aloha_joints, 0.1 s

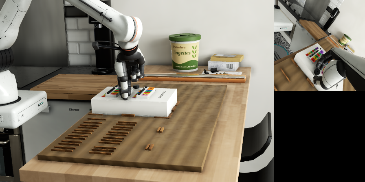R joints 9 28 92 6 94 -155, 578 33 104, 1 0 -100, -26 97 -1, 34, tips 21 39 177, 33 94 178, 9 95 178, -14 57 94, -31 56 85. Torso joints 582. Base. Camera 1034 -1577 544, -24 94 -25, 97 24 -4
[0.157, 0.494, 1.606, 0.102, 1.638, -2.702, 0.25, 0.021, 0.039, 0.177, 0.033, 0.094, 0.178, 0.009, 0.095, 0.178, -0.014, 0.057, 0.094, -0.031, 0.056, 0.085, 0.582, 0.000, 0.000, 0.000]

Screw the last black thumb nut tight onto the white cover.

[0.122, 0.571, 1.493, -0.061, 1.814, -2.881, 0.18, 0.021, 0.044, 0.177, 0.033, 0.089, 0.178, 0.009, 0.090, 0.178, -0.014, 0.057, 0.094, -0.030, 0.056, 0.085, 0.582, 0.000, 0.000, 0.000]
